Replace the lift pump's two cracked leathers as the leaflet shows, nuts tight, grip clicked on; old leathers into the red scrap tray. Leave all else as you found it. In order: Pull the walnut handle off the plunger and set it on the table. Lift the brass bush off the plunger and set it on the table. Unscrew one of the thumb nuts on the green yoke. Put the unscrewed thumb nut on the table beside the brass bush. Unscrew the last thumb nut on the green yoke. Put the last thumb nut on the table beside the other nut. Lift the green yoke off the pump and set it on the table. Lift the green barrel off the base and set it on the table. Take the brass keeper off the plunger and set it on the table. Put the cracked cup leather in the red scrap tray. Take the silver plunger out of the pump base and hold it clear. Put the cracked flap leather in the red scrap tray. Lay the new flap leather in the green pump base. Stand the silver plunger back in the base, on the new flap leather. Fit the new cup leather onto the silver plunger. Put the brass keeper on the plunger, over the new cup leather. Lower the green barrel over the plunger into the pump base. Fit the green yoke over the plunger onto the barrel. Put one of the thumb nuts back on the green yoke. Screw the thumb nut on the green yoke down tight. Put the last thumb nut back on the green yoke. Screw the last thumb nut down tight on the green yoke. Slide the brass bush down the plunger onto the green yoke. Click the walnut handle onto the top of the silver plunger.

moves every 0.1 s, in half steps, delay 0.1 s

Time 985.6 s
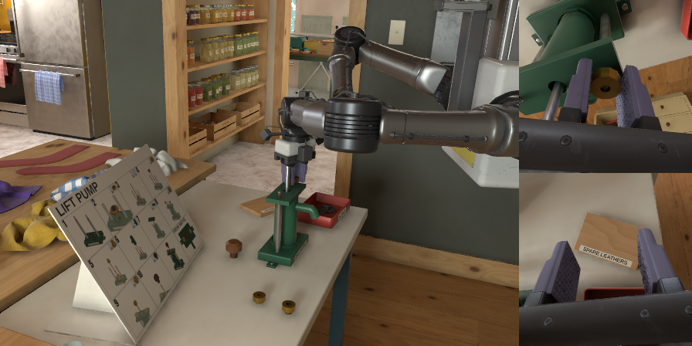C519 R527602609427562529537500593057e574536667 L525612552500600500579500561030e545554474

hold
L500500500500492500500
L500500500500452500500
L500500500500406500500e502488500
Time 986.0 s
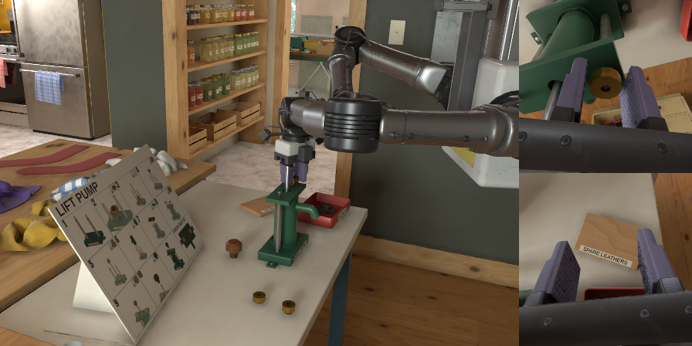C519 R527602609427562529537500593057e574536667 L525612552500600500576500565035e545554474

L500500500500384500500
L500498500500380500500
L500498500500378500500e500492502
L500502500500378500500
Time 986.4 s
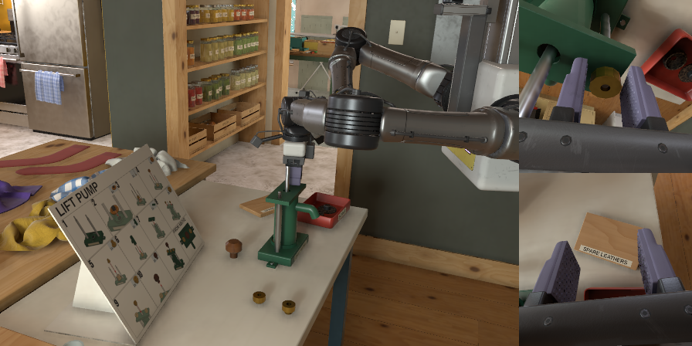C519 R527602609427562529537500593057e575537667 L525612552500600500503500600035e545553474

L500500500500378500500
L500500500500378500500e499494504
L500500500500378500500
L500500502502378500500e502486500
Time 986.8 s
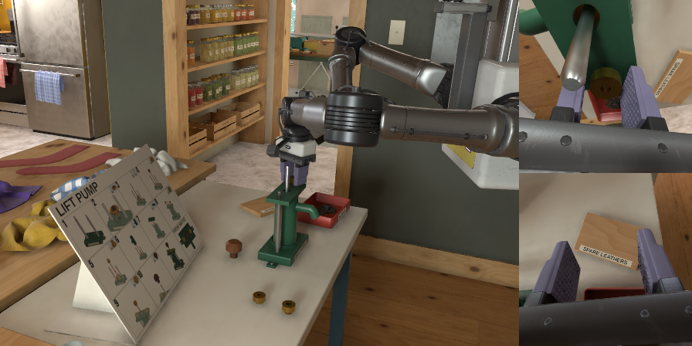C519 R527602609427562529537500593057e574537667 L525612552500600500425500566035e545552474

L500500500502378500500
L500498500500378500500
L500500500500378498500e499492504
L500500500500378498500
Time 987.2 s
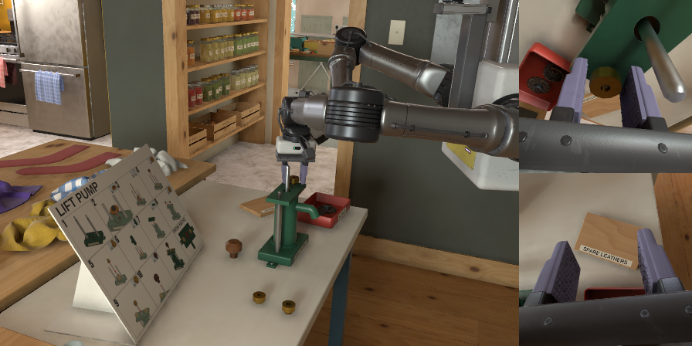C519 R527602609427562529537500593057e574537667 L525612553500600500401500484035e545550475

L500500500500378500500e502486502
L500502498500378500500
L500500500500380500500e502488502
L500498500500378500500
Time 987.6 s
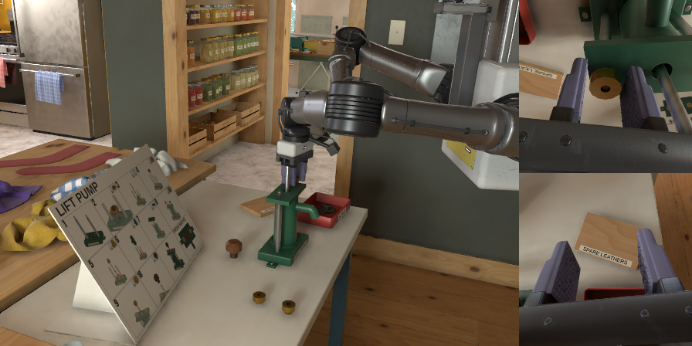C519 R527602609427562529537500593057e574537667 L525612552500600500450500413035e545548475

L500500500500378500500e501486504
L500500500502378500500
L500498500502378500500e501486504
L500500500500378500500
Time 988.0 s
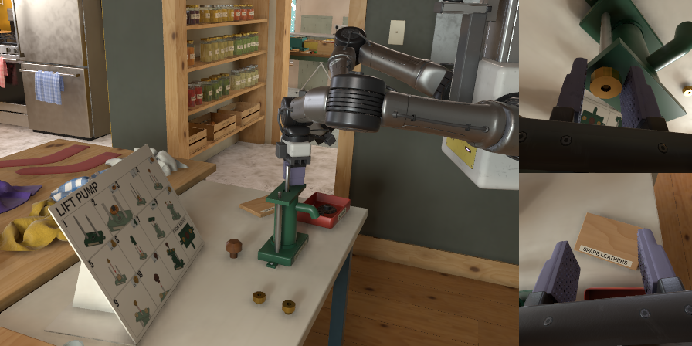C519 R527602609427562529537500593057e574537667 L525612552500600500535500406035e545545476

L500500500500378500500e502482509
L500500500500386500465
L500500500500418500500
L500500500500454500500
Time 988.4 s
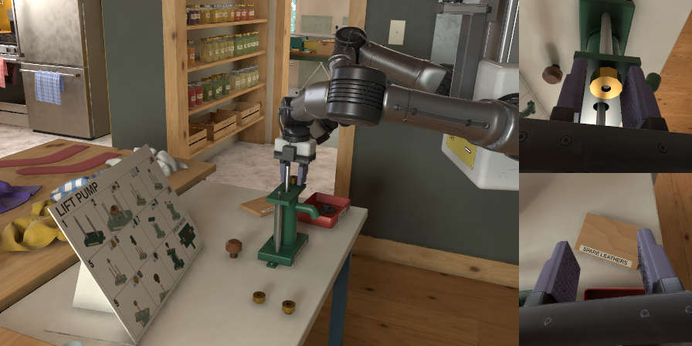C519 R527602609427562529537500593057e574537667 L525612552500600500593500463035e546542477

L500500500500482500500
hold
hold
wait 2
L500500500500550500500e500500498
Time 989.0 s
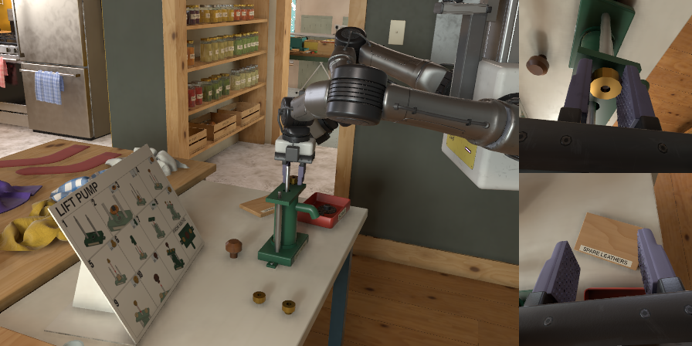C519 R527602609427562529537500593057e574537667 L525612552500600500597500475027e546542477

L500500500500598500500
L500500500500622500500
L500500500500624500500e497516493
L500500500500624500500
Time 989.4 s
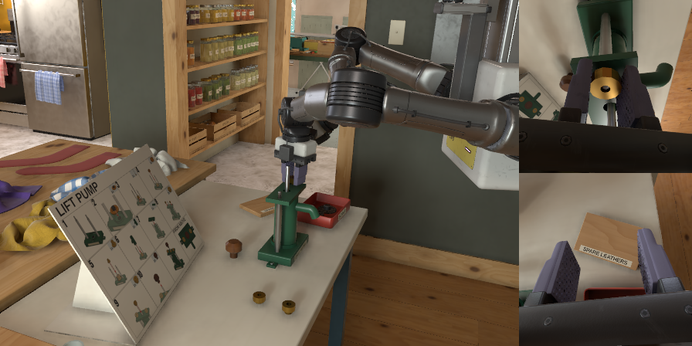C519 R527602609427562529537500593057e574537667 L525612552500600500569500427027e546544476

L500500500500624500500
L500500500500624500500e498512498
L500500500500624500500
L500500500500624500500
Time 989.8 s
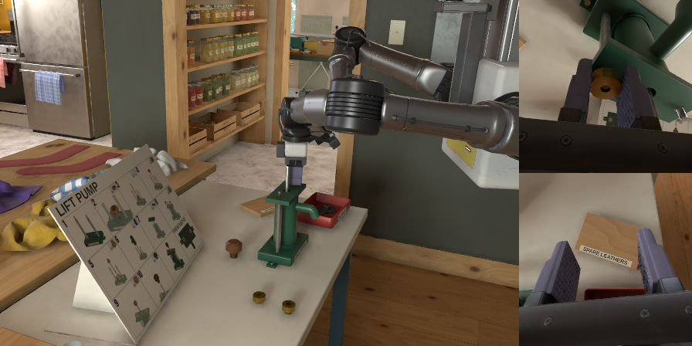C519 R527602609427562529537500593057e574537667 L525612552500600500486500401027e545547475

L500500500500624500500e500506500
L500500500500624500500
L500500500500624502500
L500500500500624502500
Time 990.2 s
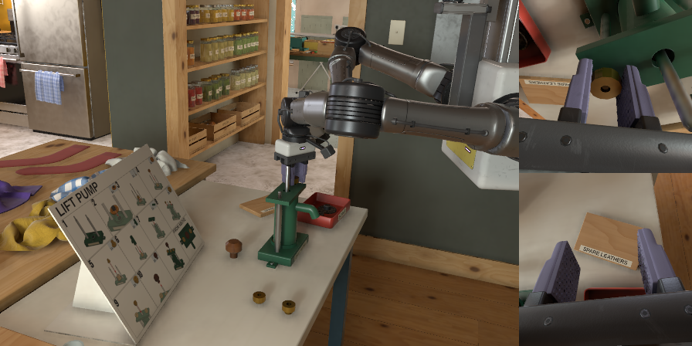C519 R527602609427562529537500593057e574537667 L525612552500600500414500449027e545548475

L500500500500624502500e500502498
L500500500498624502500
L500500500498624502500
L500500500500624502500
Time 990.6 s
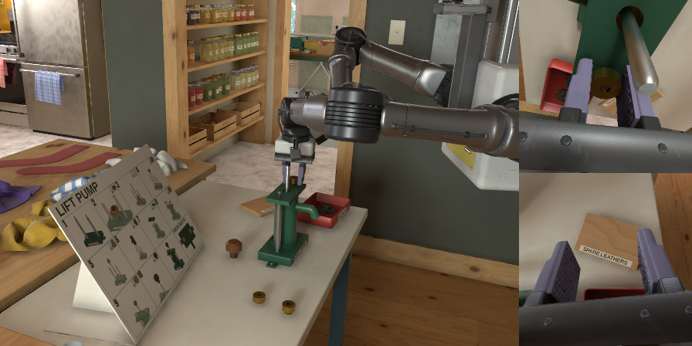C519 R527602609427562529537500593057e574537667 L525612552500600500406500535027e545550475

L500500500500624500500e501502496
L500500500500624500500
L500500500500624500500
L500500500500624500500e498508498
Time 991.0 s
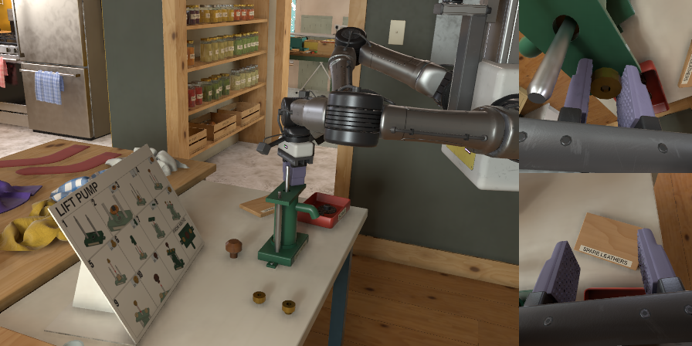C519 R527602609427562529537500593057e575537667 L525612552500600500469500595027e545552474

L500500500500624500500
L500500500500624500500
L500500500500616500510e500506502
L500500500500574500508
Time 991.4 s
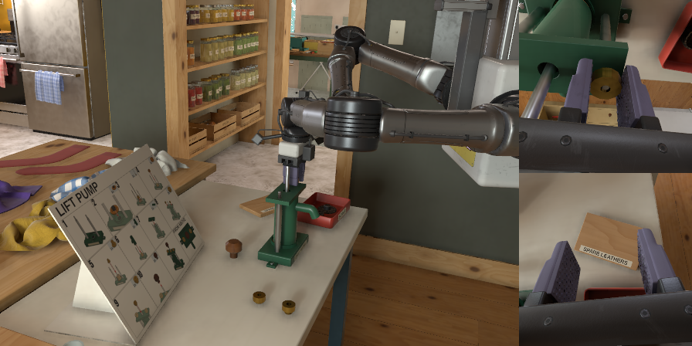C519 R527602609427562529537500593057e574536667 L525613552500600500555500584027e545554474

L500500500500530500500
hold
hold
L500500500
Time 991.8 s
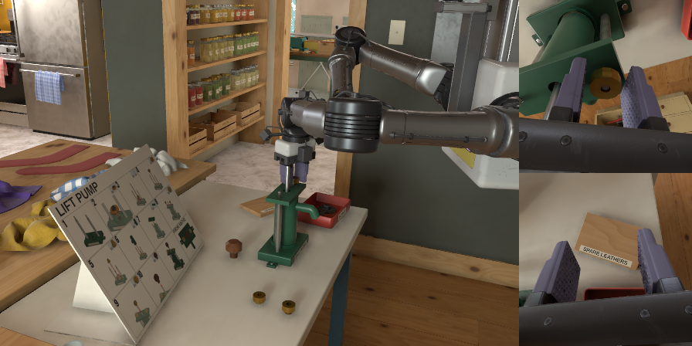C519 R527602609427562529537500593057e574537667 L525612552500600500580500561037e545554474

L500500500500492500500
L500500500500450500500
L500500500500406500500e499494504
L500500500500384500500
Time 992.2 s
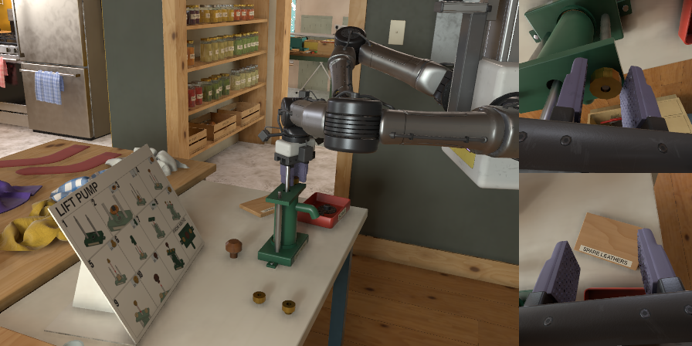C519 R527602609427562529537500593057e574537667 L525612552500600500570500571035e545554474

L500498500500378500500e502488502
L500500500500378500500
L500498500500378500500
L500498500500378500500e500490502
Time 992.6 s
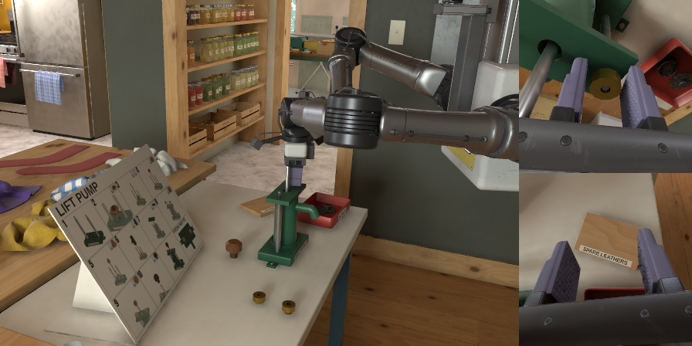C519 R527602609427562529537500593057e575537667 L525613552500600500492500600035e545553474

L498500500500378500500
L500500500500378500500
L500502500500378500500e499494504
L500500500500378500500
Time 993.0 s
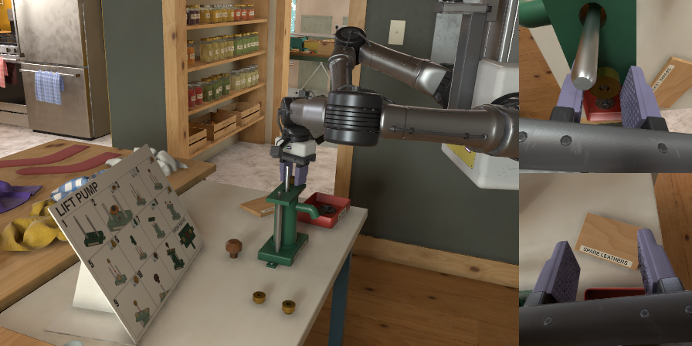C519 R527602609427562529537500593057e574537667 L525612552500600500418500557035e545552474

L500500500500378500500e502486502
L500502500500378500500
L500498500502378500500
L500498500502378500500e502486500
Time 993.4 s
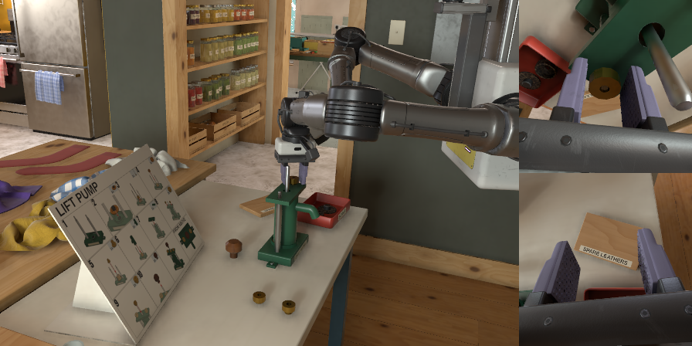C519 R527602609427562529537500593057e574537667 L525613552500600500404500473035e545549475

L500500500500378500500
L500500500500378500500
L500500500500378500500e502488502
L500500500500380500500
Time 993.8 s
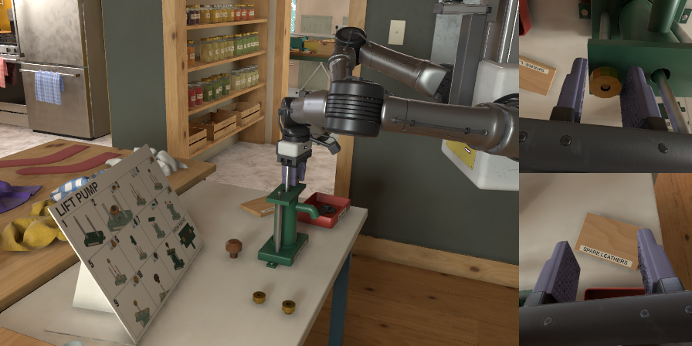C519 R527602609427562529537500593057e574537667 L525612552500600500460500408035e545547475

L500500500502378500500
L500500500502378500500e502486502
L500500500500378500500
L500500500500378500500e501484506
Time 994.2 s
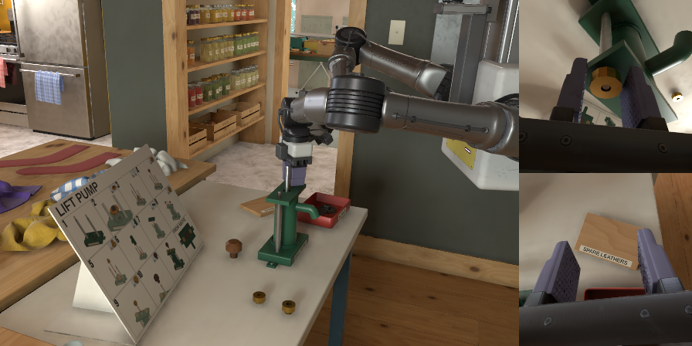C519 R527602609427562529537500593057e574537667 L525612552500600500545500411035e545545476

L502500500502386500465
L500500500502418500500e502488502
L500500500500454500500
L500498500500482500500
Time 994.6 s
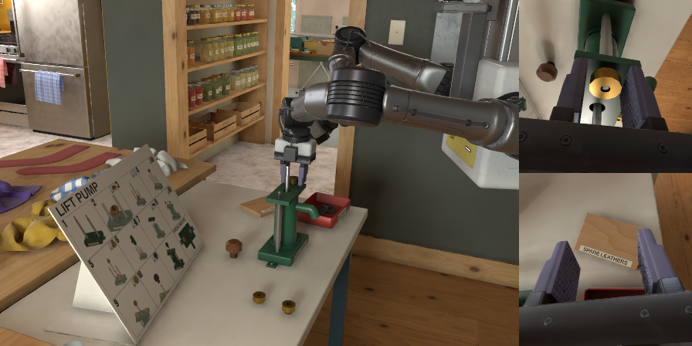C519 R527602609427562529537500593057e574537667 L525613552500600500595500468035e546542477

L500500500
hold
L500500500500500500500
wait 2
L500500500500546500500
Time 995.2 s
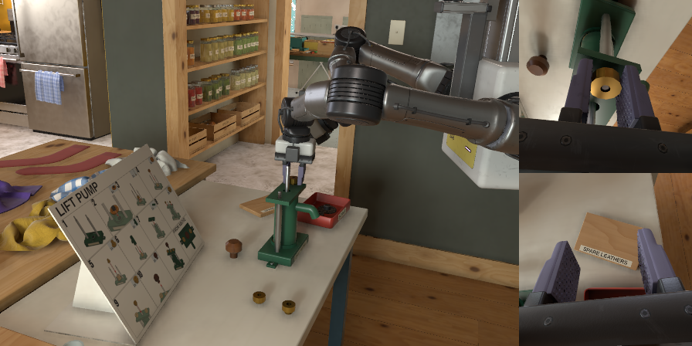C519 R527602609427562529537500593057e574537667 L525612552500600500597500475026e546542477

L500500500500592500500
L500500500500614500500e499512496
L500500500500614500500
L500500500498614500500
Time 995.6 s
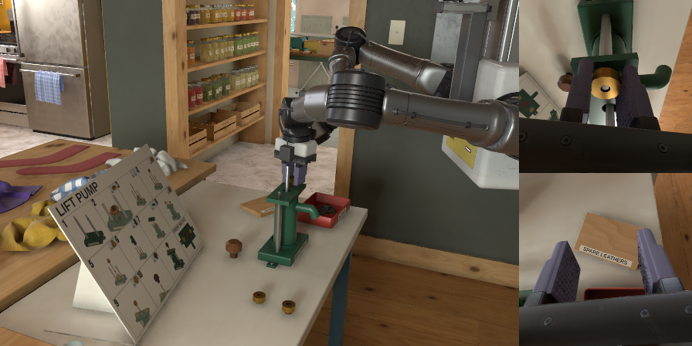C519 R527602609427562529537500593057e574537667 L525612552500600500572500430025e545544476

L498500500498616500500e498512498
L498500500498616500500
L498500500498616500500e498510500
L498500500500616502500
